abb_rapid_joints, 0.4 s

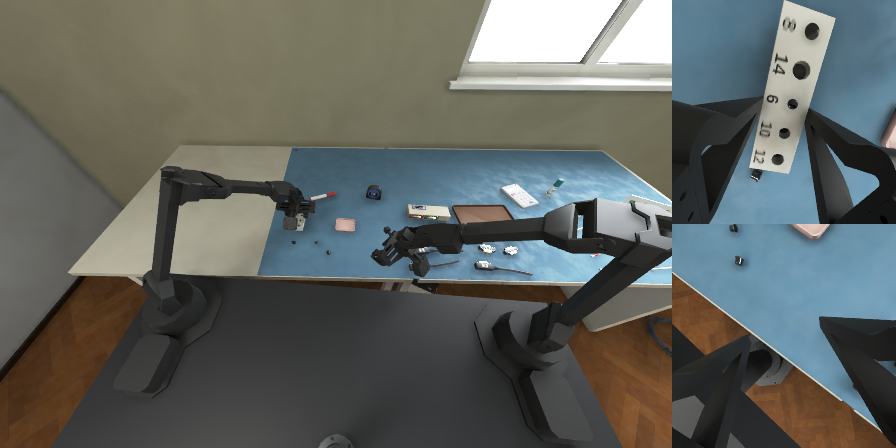R joints 58 11 122 -8 16 -167, 302 -105 123, 31 41 -86, 79 -61 -1, 66. L joints 34 35 92 -14 40 -138, 497 213 53, 27 0 -96, -2 -100 0, 39. Camera -130 6 761, 64 5 -76, 8 -100 0
T_ROB_R: MoveAbsJ [57.5,10.6,122.5,-8.5,16.1,-167.1], vmax, fine, tool0;
T_ROB_R: g_MoveTo 66.0;
T_ROB_L: MoveAbsJ [34.0,34.9,92.2,-13.7,40.4,-137.6], vmax, fine, tool0;
T_ROB_L: g_MoveTo 39.2;

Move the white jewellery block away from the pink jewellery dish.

T_ROB_L: MoveAbsJ [30.5,35.9,94.1,-10.9,35.8,-147.9], vmax, fine, tool0;
T_ROB_L: g_MoveTo 34.6;
